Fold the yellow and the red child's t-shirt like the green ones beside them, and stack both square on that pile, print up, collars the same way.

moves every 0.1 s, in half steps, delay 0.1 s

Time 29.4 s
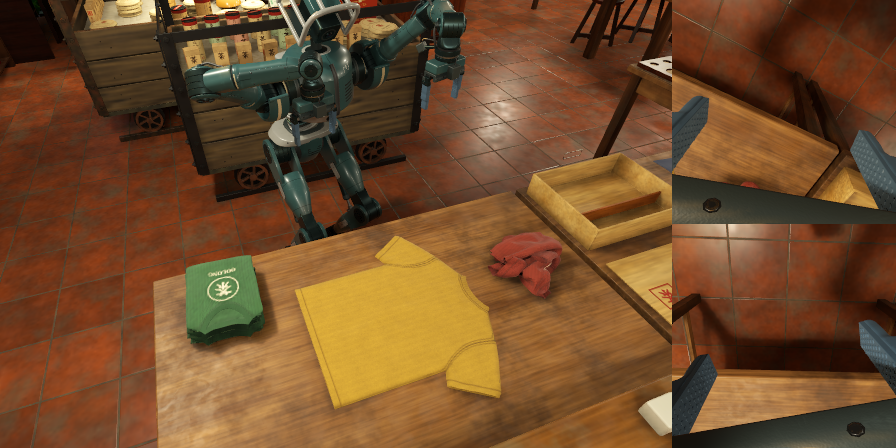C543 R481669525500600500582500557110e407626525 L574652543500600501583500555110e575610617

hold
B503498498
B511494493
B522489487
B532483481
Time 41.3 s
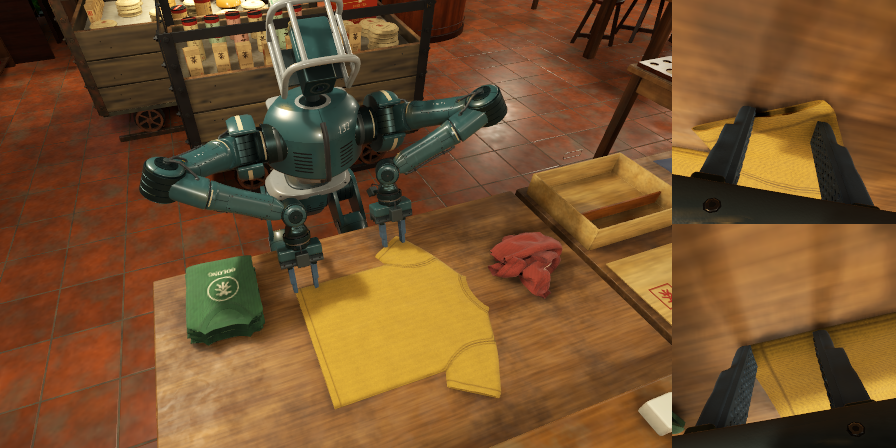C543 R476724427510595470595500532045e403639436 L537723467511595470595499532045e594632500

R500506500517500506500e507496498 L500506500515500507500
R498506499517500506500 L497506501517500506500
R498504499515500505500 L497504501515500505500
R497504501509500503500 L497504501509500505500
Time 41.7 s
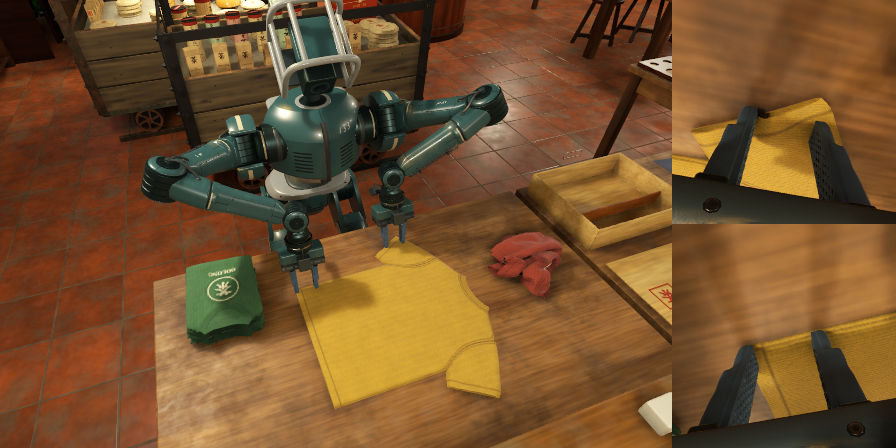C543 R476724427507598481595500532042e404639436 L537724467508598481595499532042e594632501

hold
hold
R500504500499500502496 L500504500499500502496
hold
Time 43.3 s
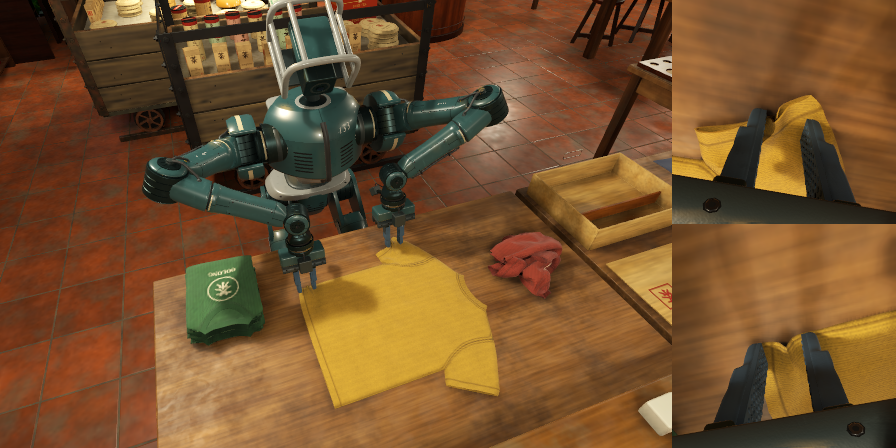C543 R476724427505598483595500532023e404639436 L537724467506598483595500532024e595633501

R502504501500500500495 L500504500500500500495
R502504501
R502504501502500501495 L498504499500500500495
R504504501
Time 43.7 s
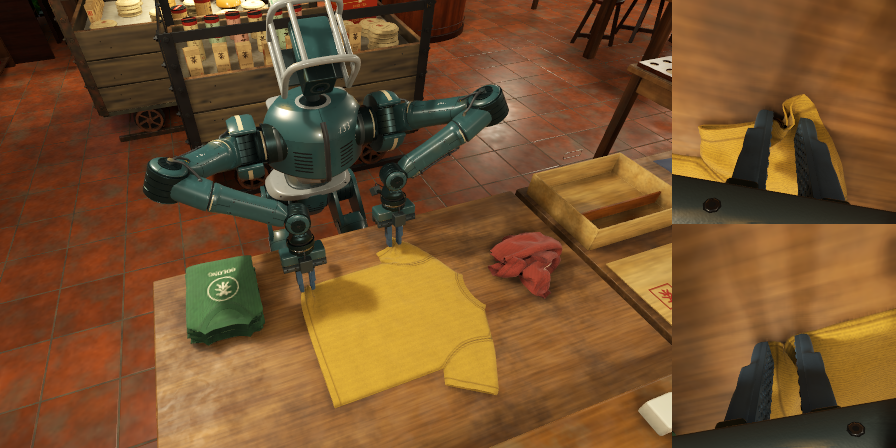C543 R477724428506598483595500532014e405639435 L537724467506598483595499532014e595632501

R504504501500500500496 L500504500499500502496
R504504501
R503504503500500500497 L500504500502500501497
R504504501
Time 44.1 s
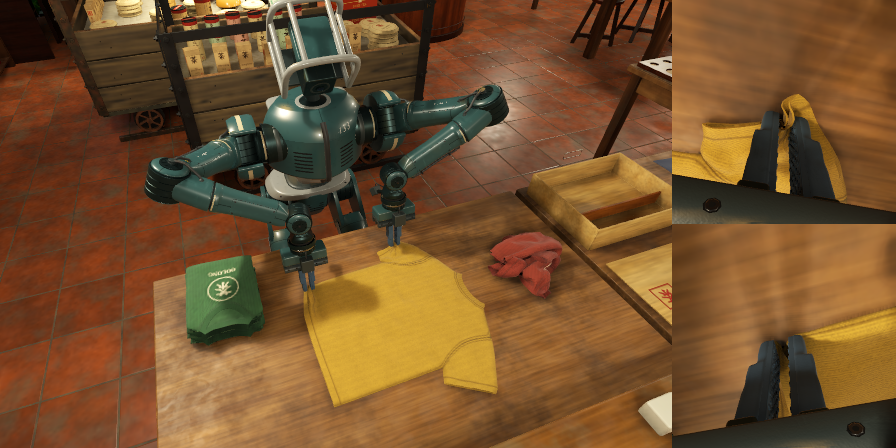C543 R478724428506598483595500532005e406639435 L537724467506599484595500532006e595633501

R504504501
R506504502
hold
R502504501
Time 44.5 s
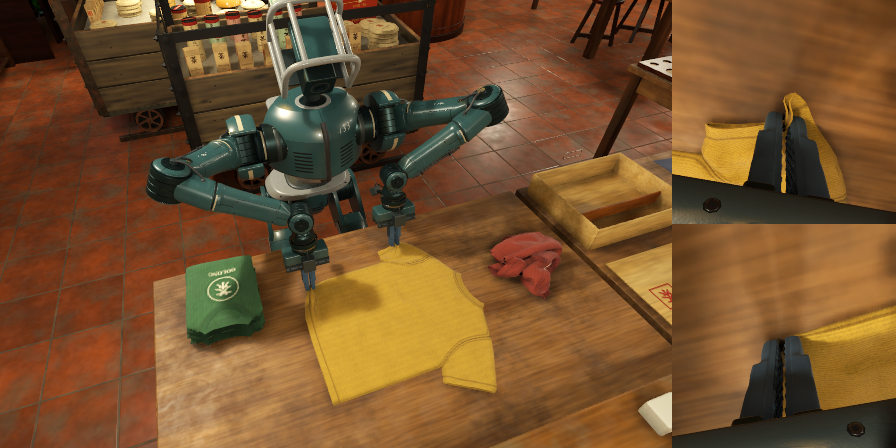C543 R478724428506598483595500532005e407639435 L537724467506599484595500532006e595633501

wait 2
R497504508 L497504509
R494504517 L494504519
R489502526 L490502528502500501500
R487502532 L488502534504502501500e497494501
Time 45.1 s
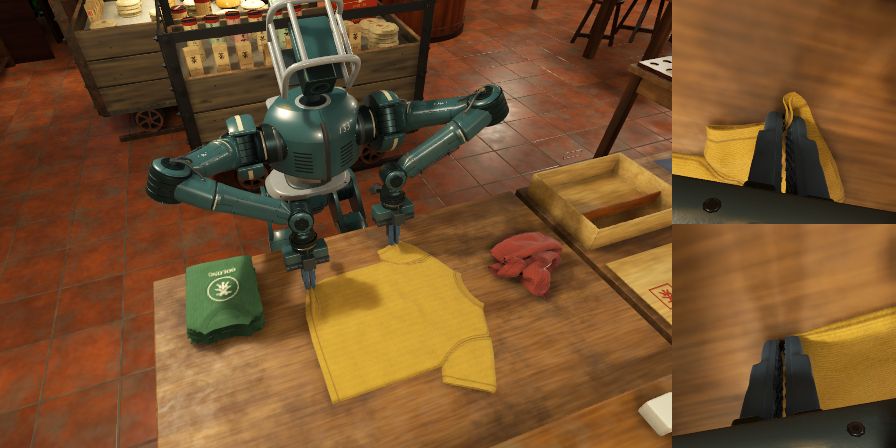C543 R477724431506598483595500532005e406639435 L536724471506599484595500532006e595632501

R487500532 L488500536506502502500e497492503
R485496531 L488498534506500502500e497494501
R487494527 L489496526
R490494524 L492496516504500501500
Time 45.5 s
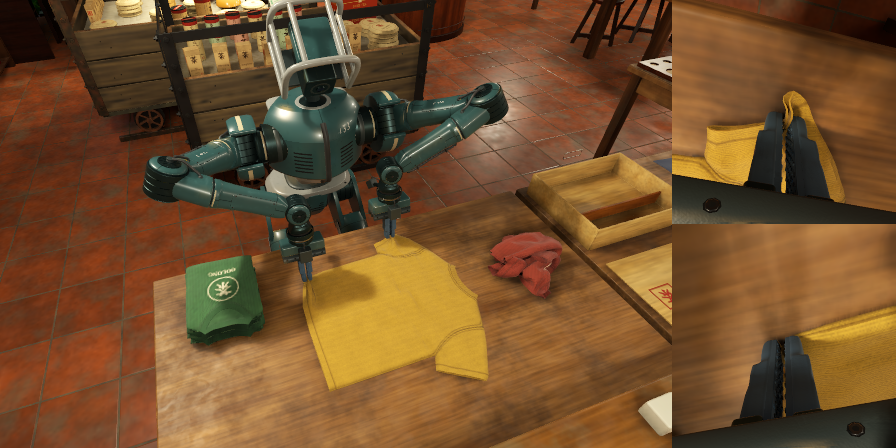C543 R475723438506598483595500532005e404638436 L534723477505599487595500532006e594631502

R495496515
L499500502
hold
hold
R500496500502500501500 L501488498502500501500
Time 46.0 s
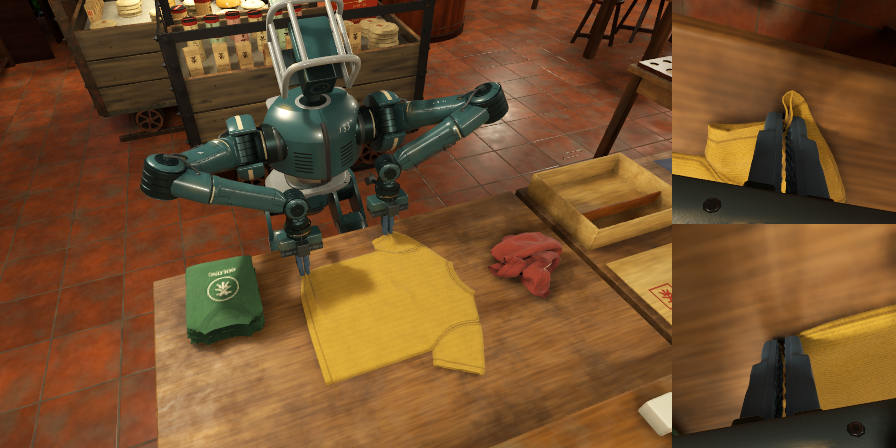C543 R474722440506598484595500532005e403637437 L533723479504599488595500532006e594631502

R501488498506500502500 L501476498504500501500
R501482496507500504500 L502464494506500502500
R501478496509500505500e503486505 L505456491509500503500
R502476494509500503500e500486506 L506450487511500504500
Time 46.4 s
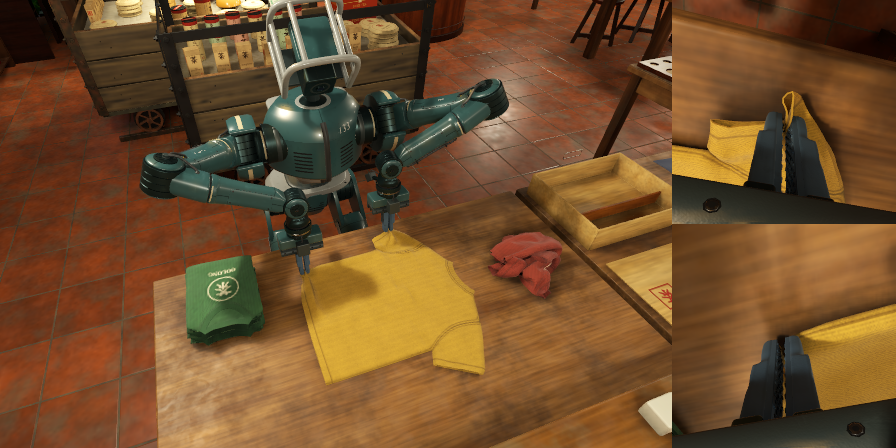C543 R474719439503599488595501532005e403636437 L534715477503600493595500532006e596629506

R501476492509500503500 L506450483511500504500
R501476490511500504500 L506452477509500505500
R504478487511500504500 L508456475507500504500e500490513
R507478485511500504500 L510456470506500502500
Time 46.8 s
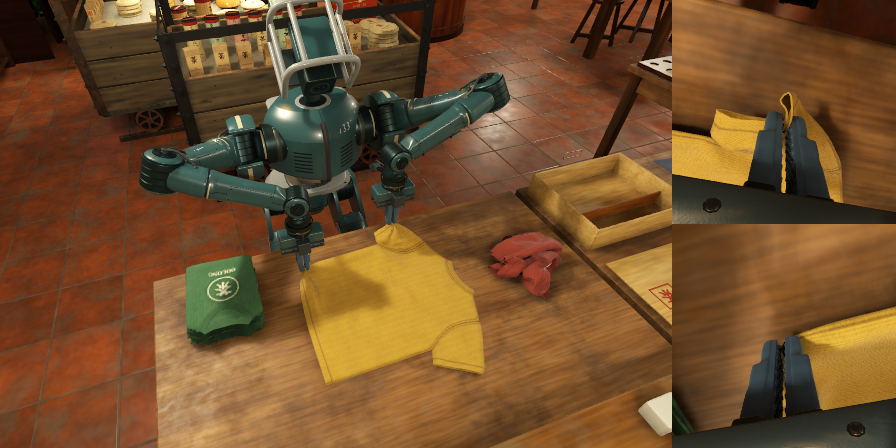C543 R475714437501600496595500532005e403634438 L536705473499600500595501532005e597627510

R506480483511500504500 L513458462
R505482480511500504500 L515464456504500501500
R507486479511500504500 L515470455506500502500
R508488477511500504500 L516474453
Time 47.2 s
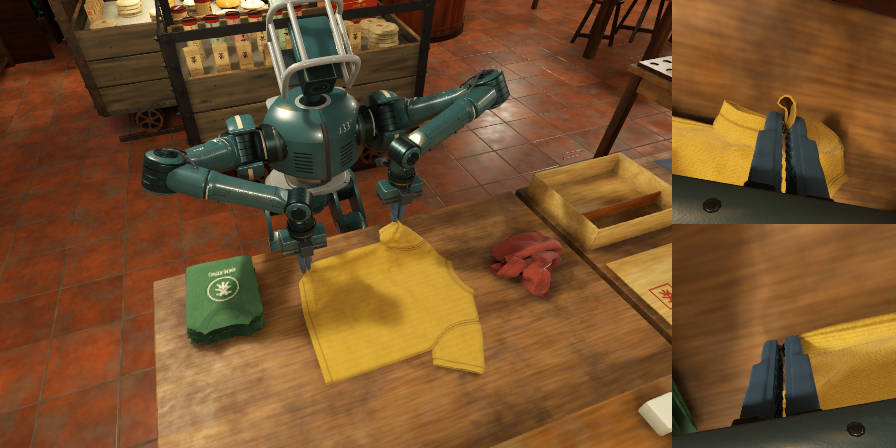C543 R476710433498600504595501532005e405635437 L538698465499600503595500532005e596626509

R508490475511500504500 L517478449504500501500
R506490475509500503500 L518482447504500501500e484498478
R506492475509500503500 L519486443504500501500e481498475
R506496475511500504500 L517490443504500501500
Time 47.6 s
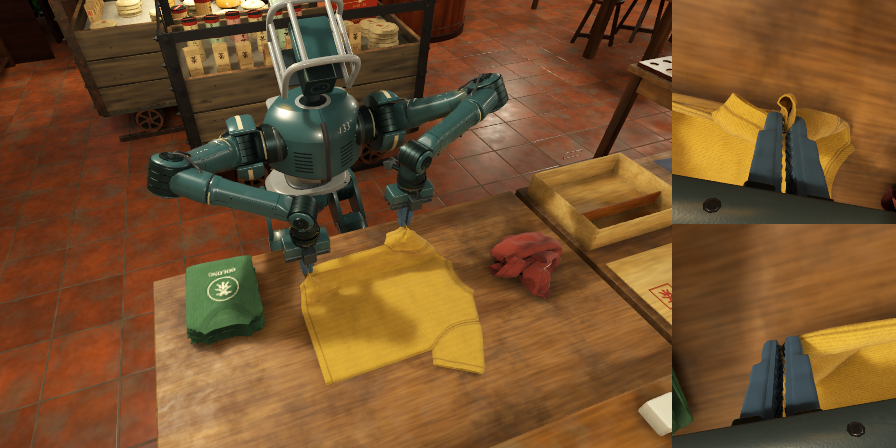C543 R477708428495599512595501532005e408636435 L542693453498600506595500532005e593626504

R509498473511500504500 L519496443504500501500
R509500473511500504500 L519502445
R508502475509500503500 L518506447502500501500
R508504477509500503500e526506492 L517510449504500501500
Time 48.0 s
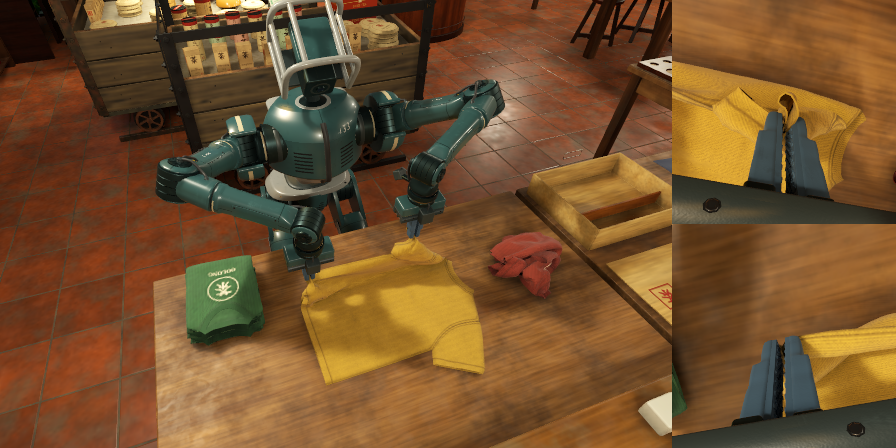C543 R479708422493598521595501532005e414639433 L546693441497600509595500532005e589629497

R507506479509500503500e523506493 L515512455504500501500
R506506483508500503500e519510494 L513514462
R503506486504500501500e514506496 L509512473
R503502492502500501500e507504498 L505506485500500500500
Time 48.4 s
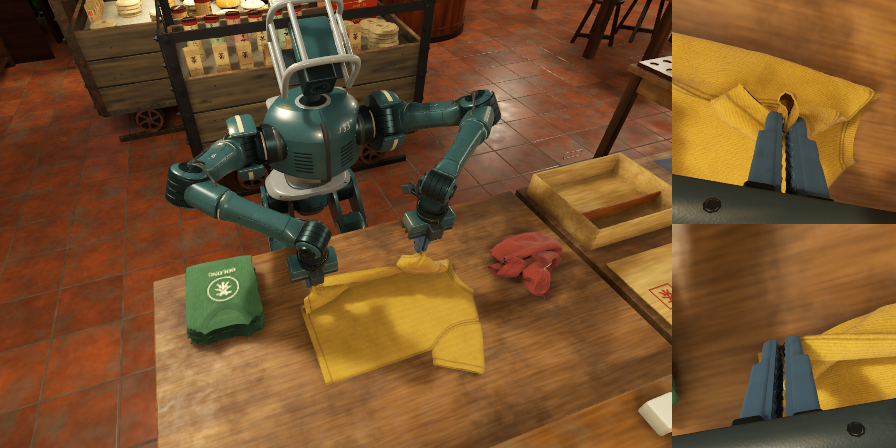C543 R481709418491596527595500532005e418640432 L549695432496599511595500532006e586632492

R501500498e503502499
hold
hold
hold
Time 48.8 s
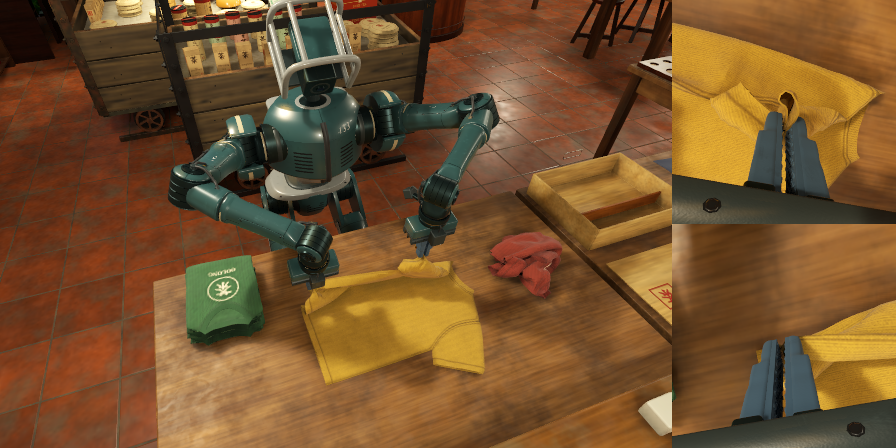C543 R481709417490596527595501532005e418641432 L549696431496599511595501532006e586632491

hold
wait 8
R501502496504500501500 L503504492502500501500
R503504492509500503500 L505510485504500501500
R504508489513500504500 L508518477508500503500
